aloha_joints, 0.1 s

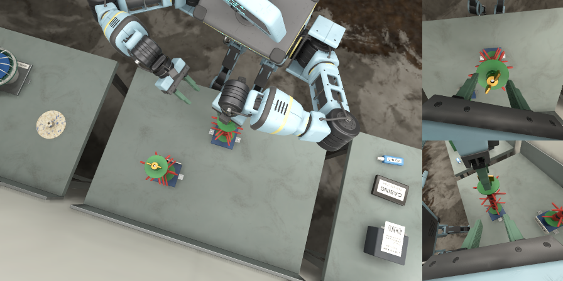R joints 128 43 -74 116 117 -63 -16, 430 -35 1095, 0 71 -71, 100 0 0, 46. L joints 143 32 -86 108 115 -99 -105, 431 116 1078, 0 0 -100, 5 100 0, 61. Torso joints 372. Camera 686 201 1960, -18 -11 -98, -53 85 0
[2.504, 0.565, -1.505, 1.876, 2.001, -1.733, -1.835, 0.55, 2.227, 0.751, -1.292, 2.018, 2.035, -1.098, -0.274, 0.42, 0.372]

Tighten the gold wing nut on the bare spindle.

[2.554, 0.567, -1.568, 1.877, 2.029, -1.690, -1.376, 0.55, 2.226, 0.751, -1.292, 2.018, 2.034, -1.098, -0.274, 0.42, 0.372]
